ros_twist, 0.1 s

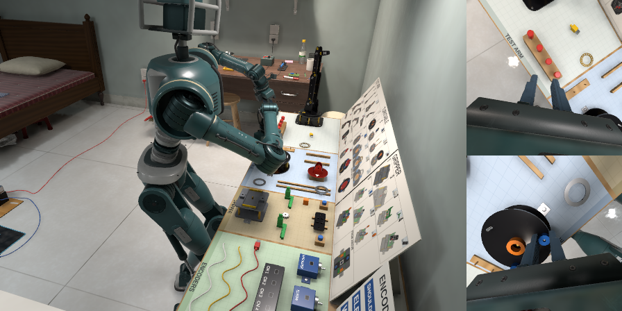R 342 80 845, 0 -1 -100, -80 -60 0, 20. L 388 404 934, 39 19 -90, 45 -89 1, 27. Base. Camera 189 -1161 1547, 1 87 -49, 100 0 2

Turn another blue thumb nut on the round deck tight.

right_twist: {linear: {x: 0.000, y: 0.001, z: 0.000}, angular: {x: -0.08, y: 0.04, z: -0.11}}
right_gripper: {position: 0.030}
left_twist: {linear: {x: 0.000, y: 0.000, z: 0.000}, angular: {x: 0.00, y: 0.00, z: 0.00}}
left_gripper: {position: 0.027}
cmd_vel: {linear: {x: 0.000, y: 0.000}, angular: {z: 0.00}}
